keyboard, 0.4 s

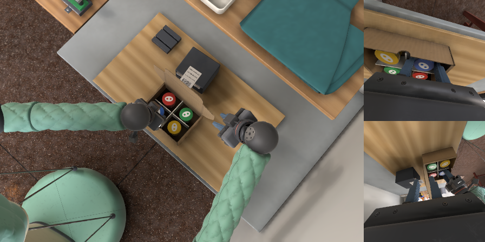R 119 1130 226, -43 82 38, -67 0 -75, 26. L -92 1264 282, 23 94 26, -75 0 67, 47. Base. Camera 1314, 0 98 20, 100 0 0

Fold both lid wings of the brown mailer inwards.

L> a1 z15
